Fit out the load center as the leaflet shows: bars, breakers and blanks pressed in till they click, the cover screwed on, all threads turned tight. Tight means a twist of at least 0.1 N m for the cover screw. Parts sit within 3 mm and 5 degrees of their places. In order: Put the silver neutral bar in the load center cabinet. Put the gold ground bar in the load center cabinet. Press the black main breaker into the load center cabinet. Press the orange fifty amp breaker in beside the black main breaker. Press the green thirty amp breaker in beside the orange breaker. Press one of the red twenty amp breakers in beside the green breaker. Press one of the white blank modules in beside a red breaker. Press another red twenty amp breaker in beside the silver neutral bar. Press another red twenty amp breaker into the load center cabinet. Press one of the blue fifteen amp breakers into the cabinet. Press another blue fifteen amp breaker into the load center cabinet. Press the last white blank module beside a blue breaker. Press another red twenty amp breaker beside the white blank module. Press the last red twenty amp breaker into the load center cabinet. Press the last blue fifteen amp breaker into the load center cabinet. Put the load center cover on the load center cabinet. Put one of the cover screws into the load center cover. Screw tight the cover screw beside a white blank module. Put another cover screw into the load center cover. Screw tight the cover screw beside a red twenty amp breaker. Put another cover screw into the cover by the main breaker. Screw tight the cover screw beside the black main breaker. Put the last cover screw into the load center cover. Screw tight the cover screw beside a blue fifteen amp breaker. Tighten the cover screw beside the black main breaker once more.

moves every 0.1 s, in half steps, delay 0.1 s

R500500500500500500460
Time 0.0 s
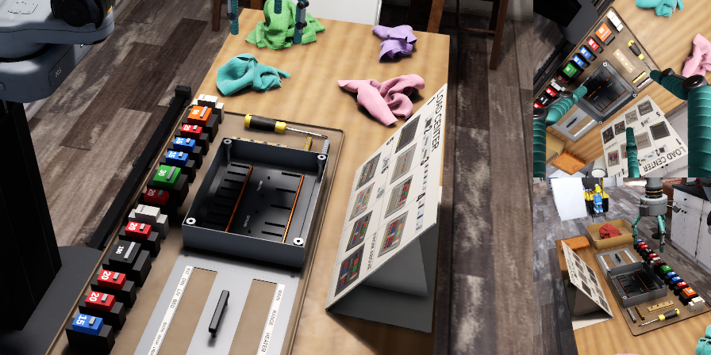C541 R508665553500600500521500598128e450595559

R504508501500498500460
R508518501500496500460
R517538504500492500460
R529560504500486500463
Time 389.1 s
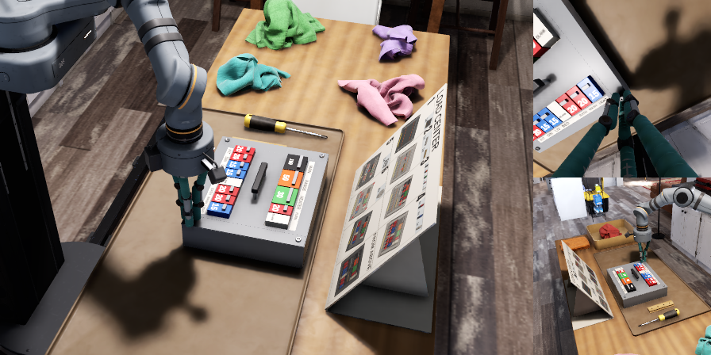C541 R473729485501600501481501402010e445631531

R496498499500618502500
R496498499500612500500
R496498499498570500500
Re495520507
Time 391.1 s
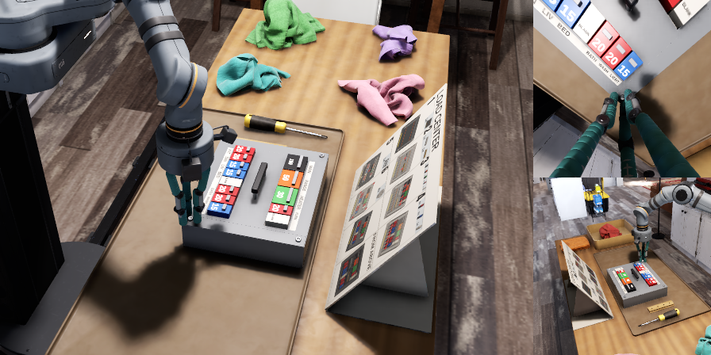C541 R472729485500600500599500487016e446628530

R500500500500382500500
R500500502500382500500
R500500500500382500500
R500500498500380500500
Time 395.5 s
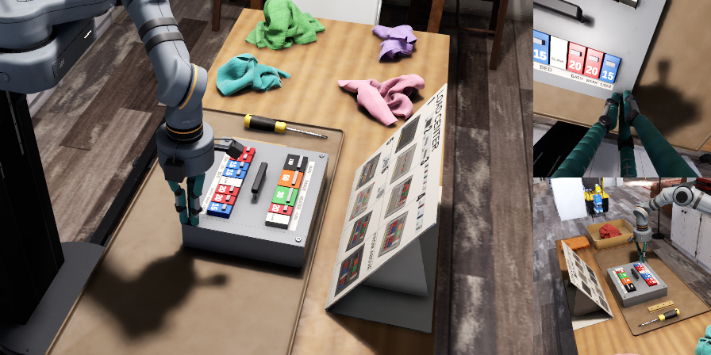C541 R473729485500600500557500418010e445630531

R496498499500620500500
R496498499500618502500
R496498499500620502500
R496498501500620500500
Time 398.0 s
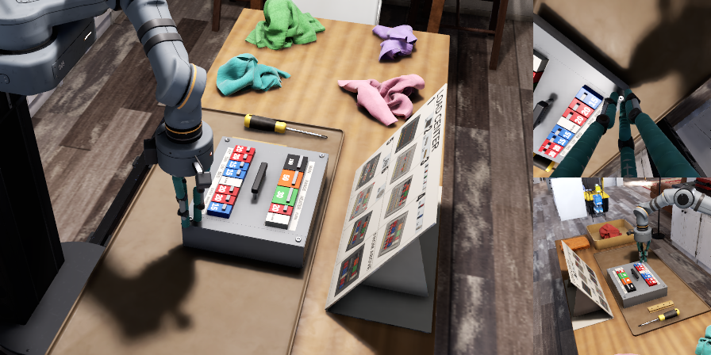C541 R472729485500600501475500403016e444632531

R500498500500382500500
R500498500500380500500
R500500500500380500500
R500500500500382500500e502494498
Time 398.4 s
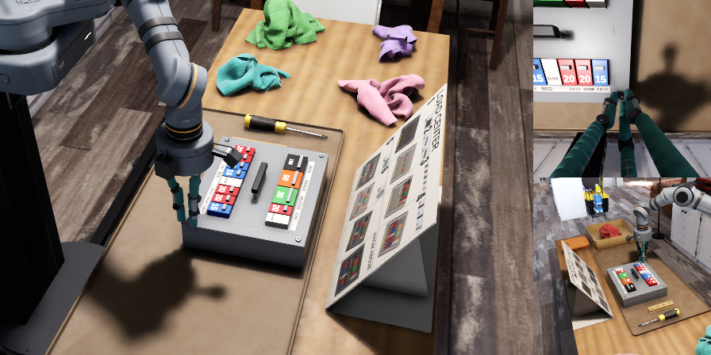C541 R472729485500600500561500421016e445630530

R500500500500382500500
R500500500500380500500
R500500500500382500500
R500500500500382500500
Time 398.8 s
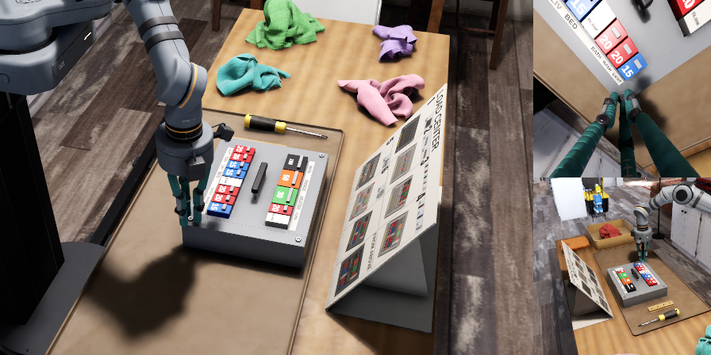C541 R472729485500600500600500498016e446627530

R500500500500382500500e501494496
R500500502500380500500
R500500500500380502500
R500500498500380502500
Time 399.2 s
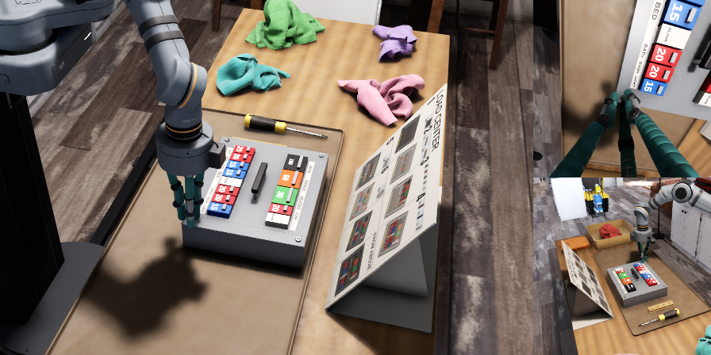C541 R472729485500600500565500576016e446625529

R500500500502380500500e499496496
R500500500502380500500
R500500500500380500500
R500502500500382500500
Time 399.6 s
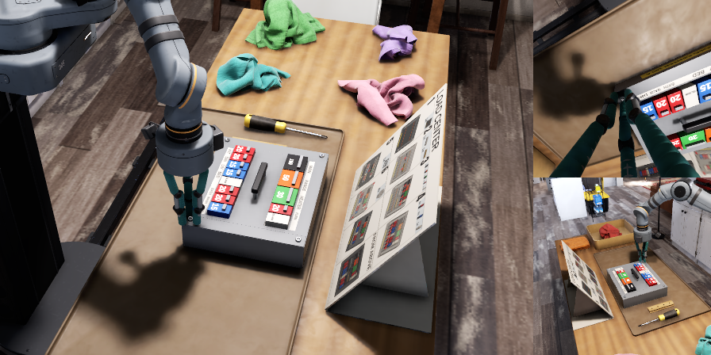C541 R472729485500600500469500595016e446623527

R500502500500380500500
R500500500500382500500
R500500502500382500500
R500500500500390500500e500498500
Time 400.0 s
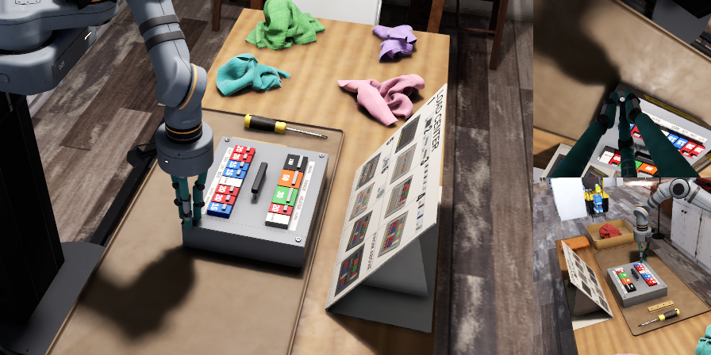C541 R472729485500600501406500535016e447621525

R500500500500430500500
hold
hold
hold
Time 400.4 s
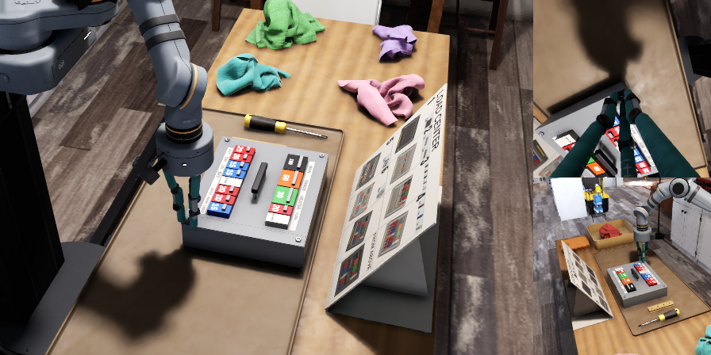C541 R472729485500600501400500494016e447621525

R500500498500500500492
hold
hold
hold
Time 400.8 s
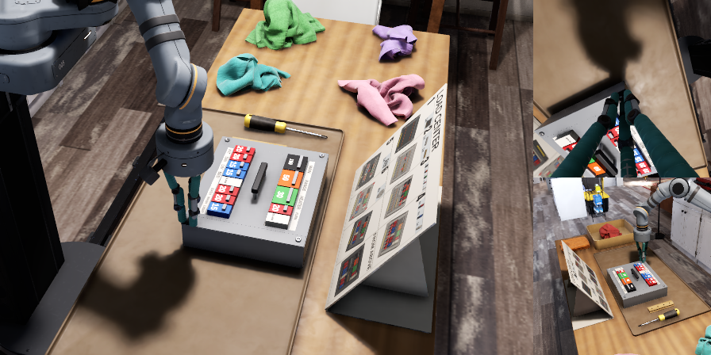C541 R472729485500600501400500494011e447621525

hold
hold
hold
hold
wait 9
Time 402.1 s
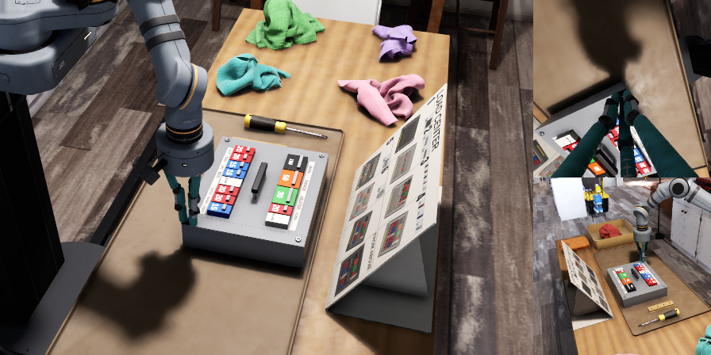C541 R472729485500600501400500494010e447621525

hold
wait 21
R500500498498500500497
R500500498498528500497
R498500498500574500497
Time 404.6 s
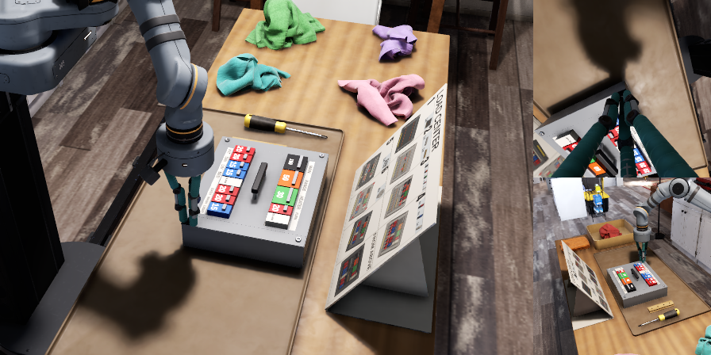C541 R473729485500600500400500496010e447621526

R498500498500608500497
R498500498500620500497
R498500498500620500497
R498500498500620500497
